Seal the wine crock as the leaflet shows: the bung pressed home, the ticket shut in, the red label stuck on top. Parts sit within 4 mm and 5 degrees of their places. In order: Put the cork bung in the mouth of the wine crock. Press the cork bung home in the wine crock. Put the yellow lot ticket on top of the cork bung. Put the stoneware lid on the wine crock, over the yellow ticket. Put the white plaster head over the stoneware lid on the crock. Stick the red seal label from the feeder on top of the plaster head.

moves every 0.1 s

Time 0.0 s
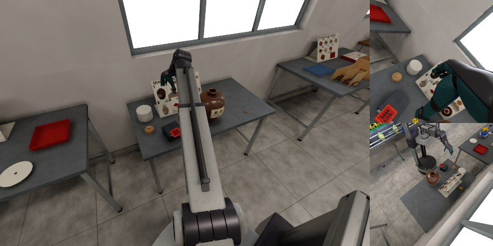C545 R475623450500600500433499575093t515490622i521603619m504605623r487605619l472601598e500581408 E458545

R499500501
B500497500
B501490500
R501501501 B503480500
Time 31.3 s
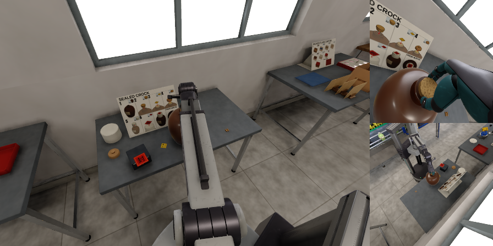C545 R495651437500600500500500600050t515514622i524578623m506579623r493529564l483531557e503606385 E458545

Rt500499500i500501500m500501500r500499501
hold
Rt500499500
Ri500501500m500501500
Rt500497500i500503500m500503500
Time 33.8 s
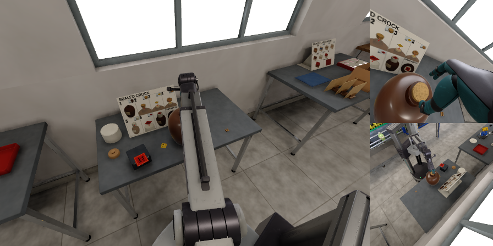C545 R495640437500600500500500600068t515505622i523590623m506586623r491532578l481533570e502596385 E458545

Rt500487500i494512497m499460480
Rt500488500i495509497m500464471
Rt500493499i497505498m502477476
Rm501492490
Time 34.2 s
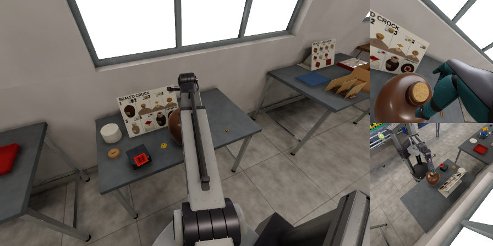C545 R495640437500600500500500600066t515491622i516602619m506541594r491532578l481533570e502596385 E458545

Rm501495492
hold
R490500498t500504500i500497501m500498496
R474500494t500508500i499494502
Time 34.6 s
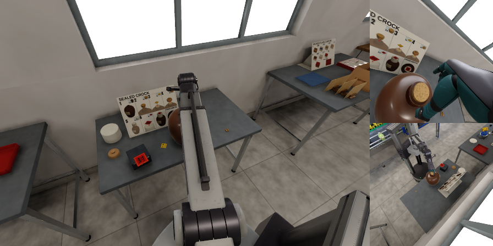C545 R494640437500600500500500600063t515491622i516603619m506536587r491532578l481533570e501596385 E458545

R461503489499501499500t500510500i499491502
R454510485499502499500t500510499i500490502
R453518483500502500500t500510495i500491498
R455524483500502500500t500511488i500491492
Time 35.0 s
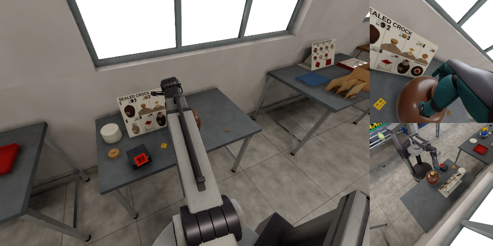C545 R475644430501600500502500600044t515505620i515590621m506536587r491532578l481533570e485599379 E458545

R459530482t500510487i500491487
R463535483500502500500t500505492i500493490
R467540484500502500500t501505495i501496493
R471543485499501500500t500502499i500499500l501500500
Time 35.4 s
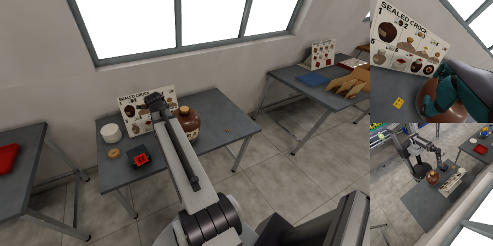C545 R458659422501600500505500600028t516515608i516580608m506536587r491532578l481533570e471612372 E458545

R476546486499501500500t500508498i501493499m500499497r500499497l501499498
R481548488500502500500t500501500i500499499m500500499r500500499l501500500
R485550490500502500500t501504499i501496498m500500499r500500498l501500500
R490551492499502500500t500498500i500503499m500501501r500500501l500500502
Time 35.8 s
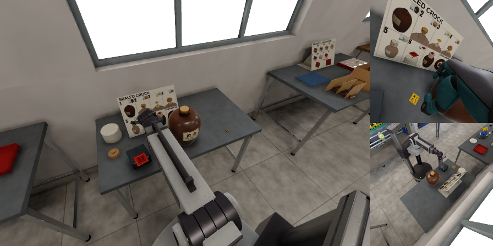C545 R449681416502600499508500600022t516519607i516577607m506536586r492531577l482532569e463629367 E458545

R496553495t500501500i500501500m500500501l500500501
R501553498500502500500t500498500i500502498
R505550500t500498500
R508544502500501499500
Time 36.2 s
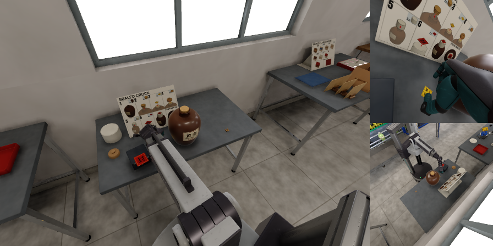C545 R449705415502600499510501599024t516518607i516579605m506536586r492531578l482532570e462648367 E458545

R508530503
R504513502500501500500
hold
R500500500
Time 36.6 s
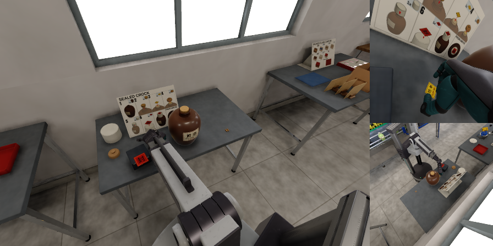C545 R451713415503600499511501599025t516517607i516579605m506536587r492531578l482532570e463655367 E458545

hold
hold
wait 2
R506509503
R513517506500500501500
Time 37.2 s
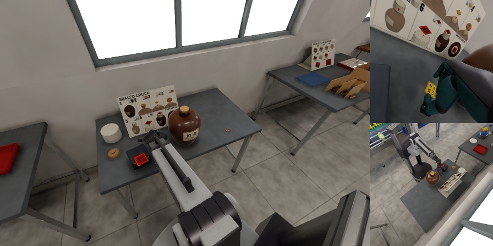C545 R453715416502600499511501599025t516517607i516579605m506536587r492531578l482532570e464656368 E458545

R514518506
R511515505500500501500
R508513504
R506510504
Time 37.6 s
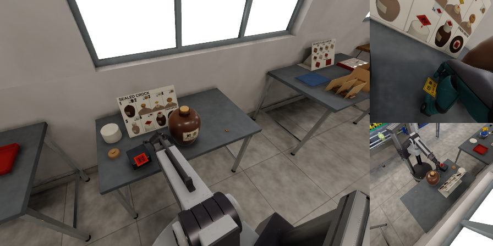C545 R458722418501600499511501599025t516517607i516579605m506536587r492531578l482532570e469662370 E458545

R504506503
hold
hold
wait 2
R500508501
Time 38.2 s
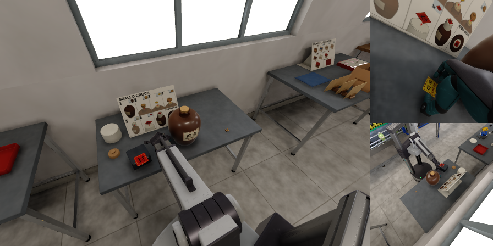C545 R459723418501600499511501599025t516517607i516579605m506536587r492531578l482532570e470663370 E458545

R501514501t500502499i500499500
R501512500t501504499i500495501
R501512501t502507498i501491501
Rt501509499i501489501
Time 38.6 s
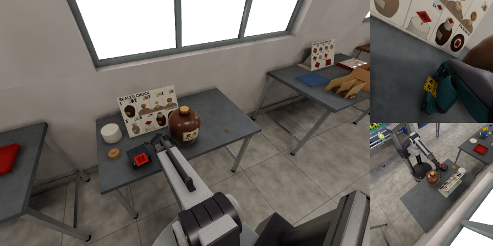C545 R459724419501600500511500599021t516521605i516577604m506536586r492531578l482532570e469665371 E458545

Rt501504499i501489501
Rt501503500i501490502
Ri500497502
Rt501500500i500500501r500500499
Rt500503499i500498500m500499496r500499496l501500497
